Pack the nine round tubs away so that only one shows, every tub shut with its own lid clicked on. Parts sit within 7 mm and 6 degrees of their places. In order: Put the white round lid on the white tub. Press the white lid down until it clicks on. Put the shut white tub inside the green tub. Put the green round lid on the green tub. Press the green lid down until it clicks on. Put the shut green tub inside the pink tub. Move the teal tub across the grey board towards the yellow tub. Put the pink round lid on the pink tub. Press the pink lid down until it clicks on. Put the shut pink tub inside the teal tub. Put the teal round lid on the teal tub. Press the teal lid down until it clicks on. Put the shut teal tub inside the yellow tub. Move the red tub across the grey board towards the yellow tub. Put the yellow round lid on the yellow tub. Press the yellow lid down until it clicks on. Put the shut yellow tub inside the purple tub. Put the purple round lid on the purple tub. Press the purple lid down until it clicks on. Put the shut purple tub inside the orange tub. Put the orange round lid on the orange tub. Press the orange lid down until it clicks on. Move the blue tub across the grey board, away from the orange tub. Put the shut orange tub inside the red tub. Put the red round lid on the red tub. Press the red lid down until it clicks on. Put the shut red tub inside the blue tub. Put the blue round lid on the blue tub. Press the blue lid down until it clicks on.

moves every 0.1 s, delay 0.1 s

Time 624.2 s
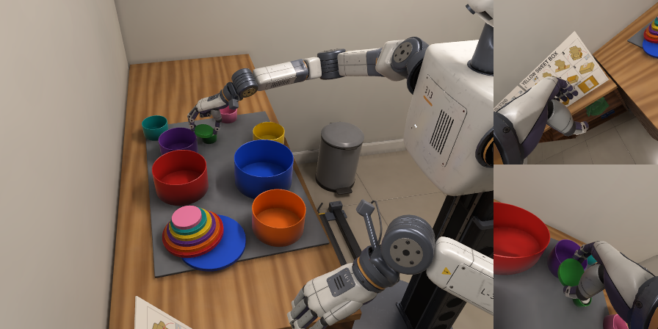C540 R460701540479598498403479511059t515510624i524583625m506583625r490542556l478542551e571655569 L530666341500600500598500519062t515492624i521415626m504415625r488413621l473412609e626627305

R506520551500500505500
R505522543500500504500
R504522531500500503500
R502520520
R501513511
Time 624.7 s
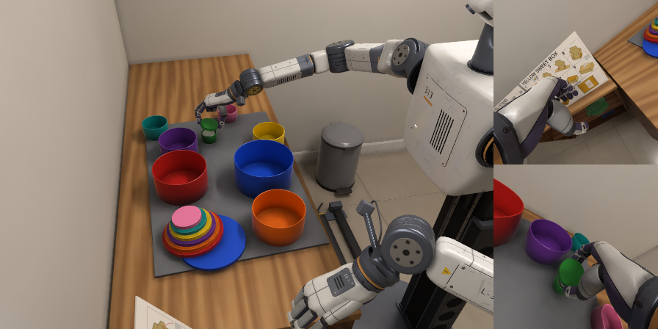C540 R462711559473596498404473510059t515510624i524583625m506583625r490542556l478542551e577653573 L530666341500600500598500519062t515492624i521415626m504415625r488413621l473412609e626627305

R501507505501500501500
hold
R500500500
hold
R500501500
R500506500
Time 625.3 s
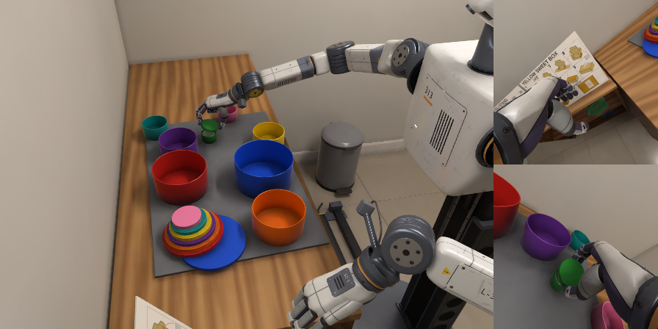C540 R462712560472596499404472510059t515510624i524583625m506583625r490542556l478542551e578654572 L530666341500600500598500519062t515492624i521415626m504415625r488413621l473412609e626627305

R500511500
R500514500
R500512500
R500508500
R498505500
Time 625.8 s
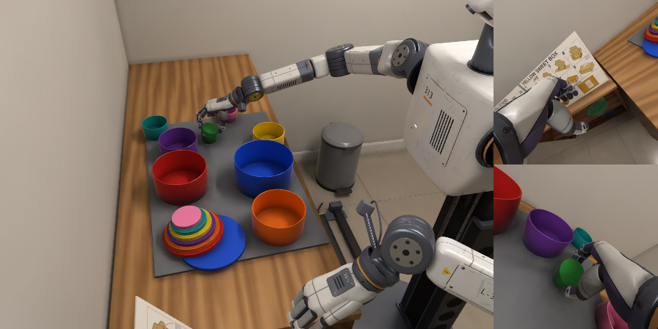C540 R462717560472596499404472510059t515510624i524583625m506583625r490542556l478542551e577656571 L530666341500600500598500519062t515492624i521415626m504415625r488413621l473412609e626627305

R497502500
R496501501500500499500
R495501501499501495500
R494502501499501490500
R494502501498500488500t503525497i498487499r500501500
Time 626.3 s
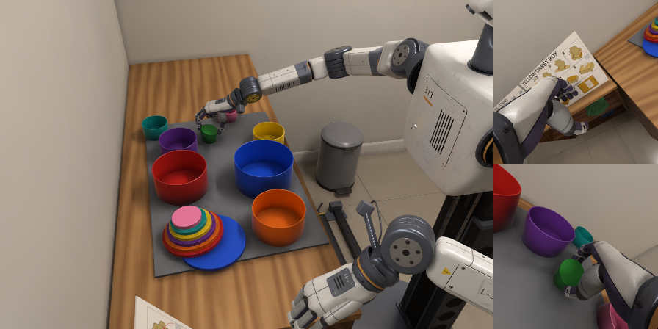C540 R460718560476597499404476511059t515510624i524583625m506583625r490542556l478542551e574657569 L530666341500600500598500519062t515492624i521415626m504415625r488413621l473412609e626627305

R494502500499499487500
R496503500499500487500
R496503500499500488500t501519498i498490499m500491499e481498489
R498504500499500492500t500506500i500497500m500497500e487499492
R499504500t499499500i501501500m500501500e494499496
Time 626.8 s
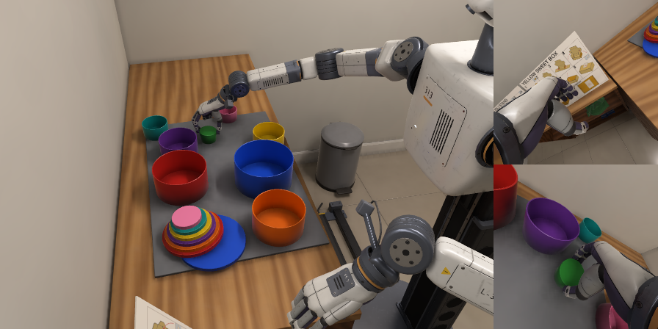C540 R459720560496600497401496511059t516509624i523583625m506583625r490543556l478542551e565656565 L530666341500600500598500519062t515492624i521415626m504415625r488413621l473412609e626627305

Rt500497500i501503500m500503500
Rt500496500i500505500m500505500
R500499500502500499500t500490500i500511500m500511500r500498503l500498504
R500497499504500498500t499492500i500508500m500508500r500497504l500499503
R500492499t499496500i500504500r500499505l501498506
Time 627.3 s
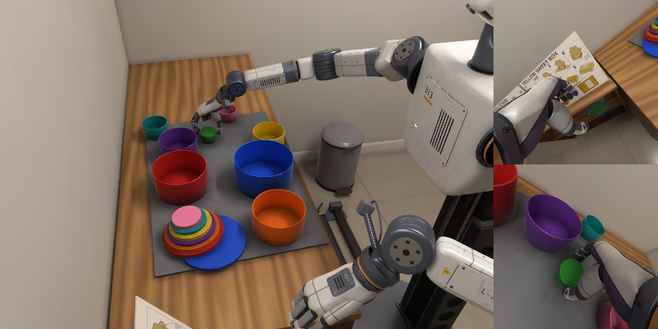C540 R459721560498600498401498511076t516501625i524592626m506592626r490542558l478541552e564656564 L530666341500600500598500519062t515492624i521415626m504415625r488413621l473412609e626627305

R500489499t499506500i500494500m500493500r500499508l501499506
R501490501t500511500i500489500m500488500
R500494500t500511500i500489500m500488500
Rt500510500i500489500m500490500
R500499500t500508500i500496500m500495500
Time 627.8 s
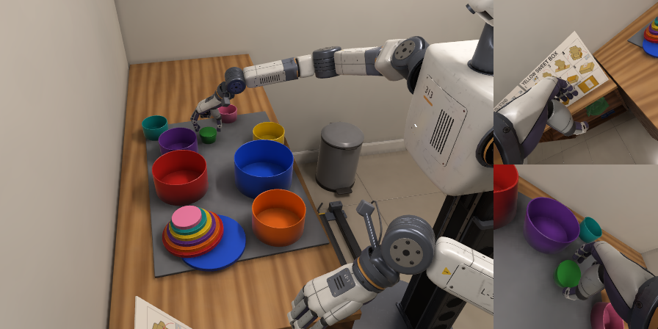C540 R459717560499600500401499511059t515509625i524583626m506582626r490540566l479539559e565654565 L530666341500600500598500519062t515492624i521415626m504415625r488413621l473412609e626627305

R500500500t500503500i500495500m500496500
Rt500502500i500498500
R500501500m500498500
R500502500t500508499i499495499m500495499r500500498l500500499
R500503500t500502500i500498500m500499500r500500499l500499500
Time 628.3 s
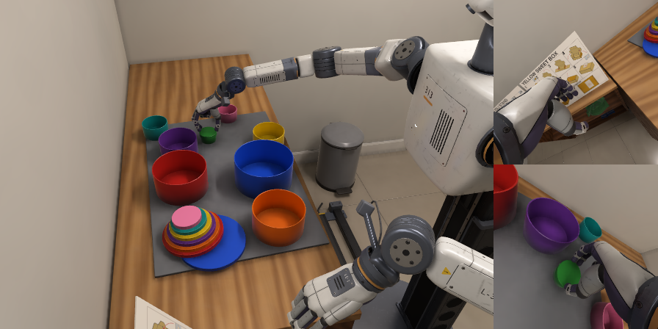C540 R459717560499600500401499511047t515515625i524578626m506577626r490540566l479539559e565654565 L530666341500600500598500519062t515492624i521415626m504415625r488413621l473412609e626627305

R500505500i500501500m500501500l500500501
R500510500r500500501l500500501
R500515500
R501521500t500499500m500502500
R501527500
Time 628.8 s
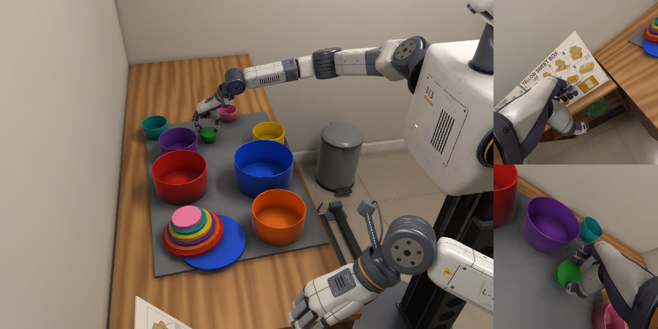C540 R459718560498600500401498511044t515517624i524576625m506576625r490540566l478539560e564655564 L530665341500600500598500519062t515492624i521415626m504415625r488413621l473412609e626627305

R501531500m500502500
R501534501
Rt502498501m500502501
R501533502
R501525501
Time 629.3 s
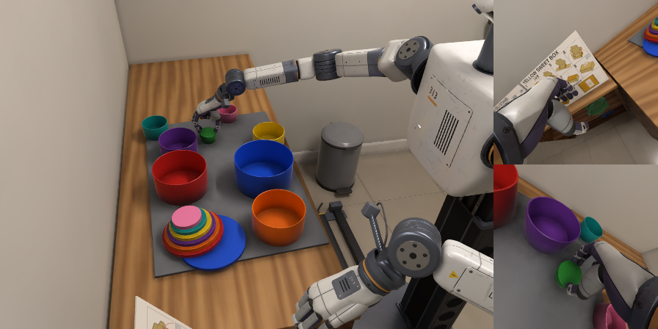C540 R459718560498600500401498511045t514517623i524577625m506577625r490540566l478539560e563656563 L531666340499600500598501519062t515492624i521415626m504415625r488413621l473412609e626627305

R501516501t503498502i500502500
R501506501
R501498501t503491501i500509500m501510501
R501496501t503479500i500520500m500521500
R501494500t501480499i500514500m500523499
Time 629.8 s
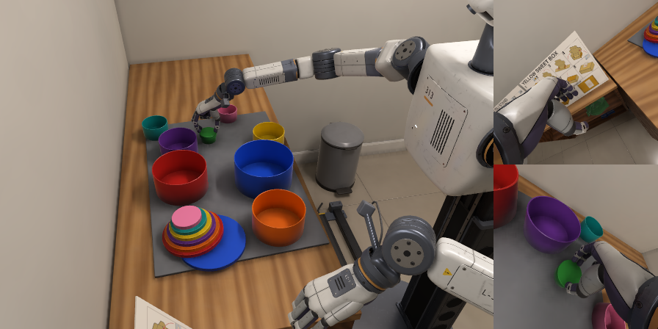C540 R459718560500600500401500511054t516513625i524582625m507581626r490540566l478539560e564655565 L530666341500600500598500519062t515492624i521415626m504415625r488413621l473412609e626627305

Rt499491499i500507500m500510499
R500497500t498500500i500499500m500499500
Rm500494501
Rt499502500
Rm500498500
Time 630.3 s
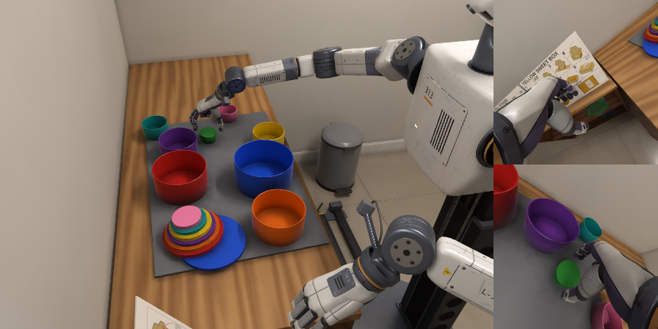C540 R459716560499600500401499511078t515500625i524593625m506594625r490540566l478539560e565654565 L530666341500600500598500519062t515492624i521415626m504415625r488413621l473412609e626627305

hold
hold
R500505499500501500500
R499510499t500502500
R500513499t500506500i500497500m500497500r500500499l500500499
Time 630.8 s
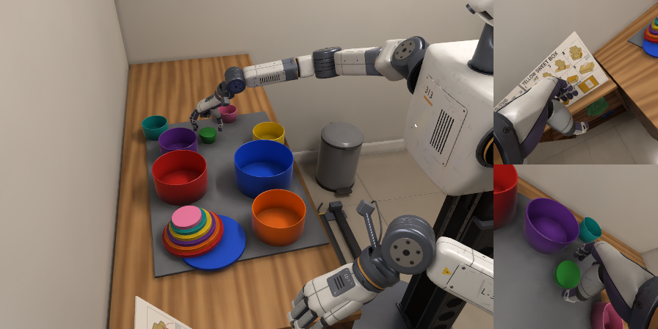C540 R459718560499600500401499511076t515501624i524592625m506592625r490540566l478539560e564655564 L530666341500600500598500519062t515492624i521415626m504415625r488413621l473412609e626627305

R500510499t500505500i500495500m500495500r499500500l501500500
R500507499t500505500i500495500m500495500
Rt500505500i500495500m500495500
R500502500t500505500i500495500m500495500
Rt500505500i500495500m500495500
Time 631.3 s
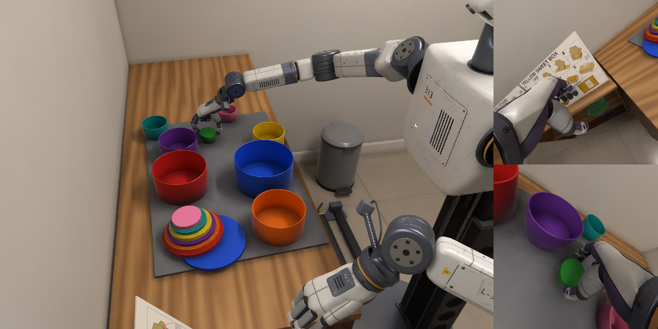C540 R459721560499600500401499511062t515508624i524585625m506586625r490540566l479539560e564656563 L530666341500600500598500519062t515492624i521415626m504415625r488413621l473412609e626627305

Rt500501500i500499500m500499500
Rt500510500i500496500m500496499r500500499l500500499
R500500500t501519499i499492500m500492499r501500497l500500497
R500499500t502525497i499489499m500489498
R500495500i499489499r500500497
R499491500t502524496i499487499m500488498r500500497l501501497
R499487500
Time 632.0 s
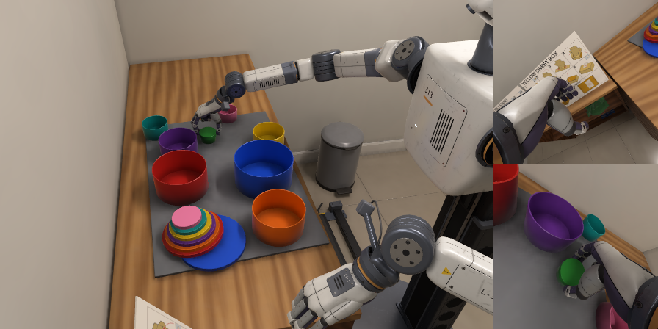C540 R459720560499600500401499511059t515511624i524585625m506585625r490540563l479539557e564656564 L530666341500600500598500519062t515492624i521415626m504415625r488413621l473412609e626627305

R500486500r500500497
R501486500t501523497r500500497l500500498
R500488500
R500492500r500501498l500500498
hold
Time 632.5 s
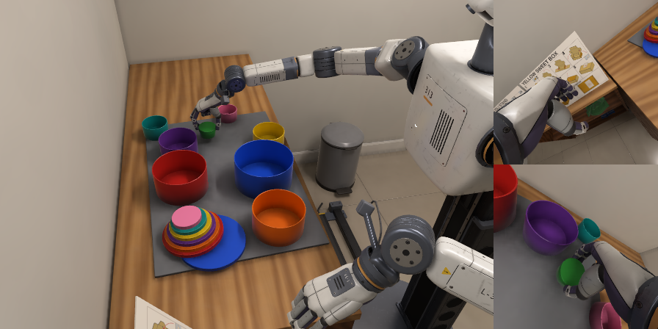C540 R459714560499600500401499512059t515511624i524584625m506584625r491540559l479540553e565654565 L530666341500600500598500519062t515492624i521415626m504415625r488413621l473412609e626627305

hold
Rt501524496r499501499l500501499
hold
R502498503
R504493509r500501499l500501499
R509487519
R513483529
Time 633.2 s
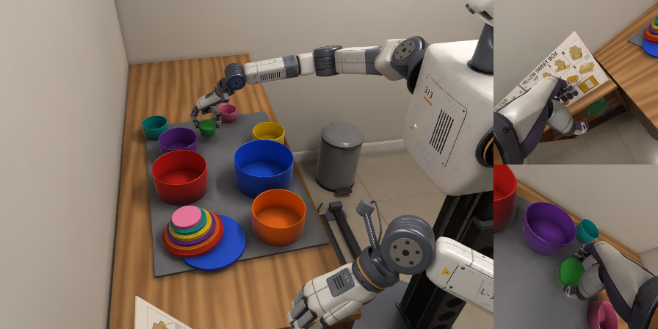C540 R460712562499600500401499511059t515511624i524584625m506584625r490542557l478542551e566652567 L530666341500600500598500519062t515492624i521415626m504415625r488413621l473412609e626627305

R518482539
R521483545
R523487548499500500500
R523490549
R521496545e515484511
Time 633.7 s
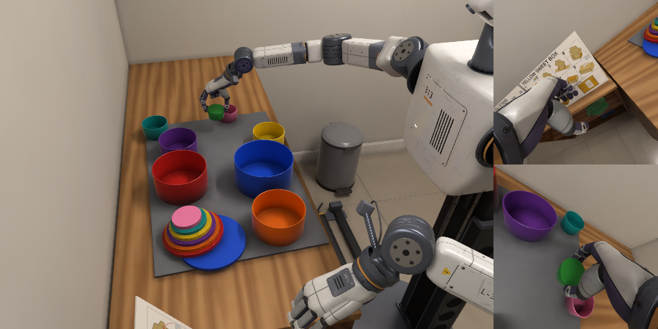C540 R469705581499600499401499511059t515511624i524584625m506584625r490542556l478542551e575644575 L530666341500600500598500519062t515492624i521415626m504415625r488413621l473412609e626627305

R518501538
R514505529
R510507521
R506506512
R502504505
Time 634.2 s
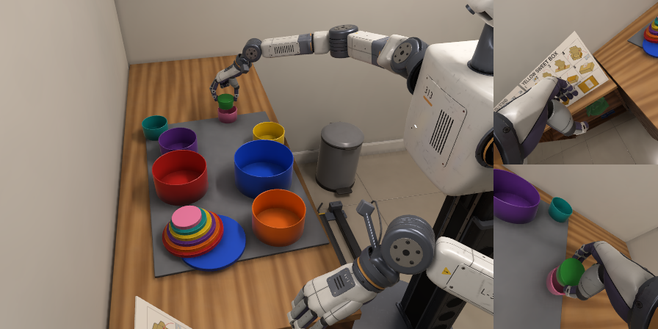C540 R476706596499600499401499511059t515511624i524584625m506584625r490542556l478542551e578641577 L530666341500600500598500519062t515492624i521415626m504415625r488413621l473412609e626627305

hold
hold
hold
R500506498
R500512498500500499500
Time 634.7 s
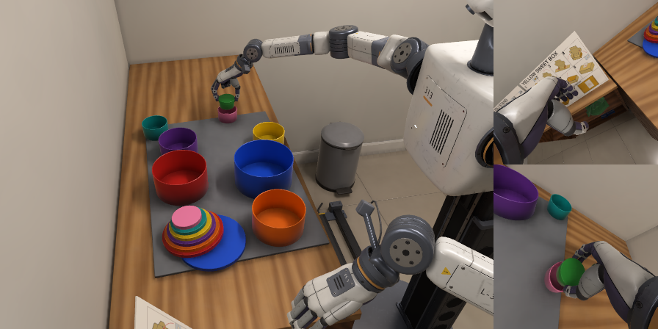C540 R476707597499600499401499511059t515511624i524584625m506584625r490542556l478542551e578642577 L530666341500600500598500519062t515492624i521415626m504415625r488413621l473412609e626627305

R500519498
R500521499t501518498i499491500m500491499r500501500
R500519499t500506500i500497500m500497500
R500513500t500499500i500501500m500501500r500499500
R500507501t500497500i500503500m500503500r500499500
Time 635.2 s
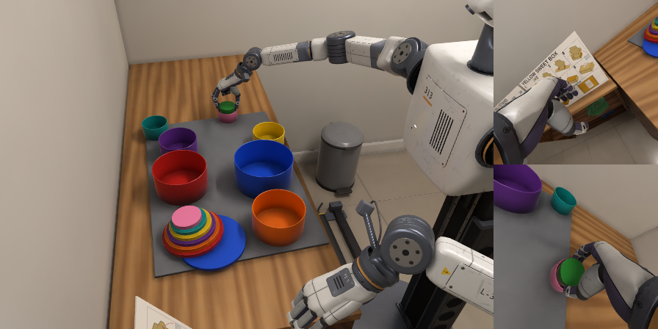C540 R476715596500600499401500512061t515509624i524585625m506585625r490542556l478542551e576646575 L530666341500600500598500519062t515492624i521415626m504415625r488413621l473412609e626627305

R500503500t500496500i500505500m500505500
Rt500489500i500511500m500511500r500500503l500498504
Rt500491500i500507500m500507500r500499504l500499503
Rt500495500i500503500m500503500r500499508l501498506
hold
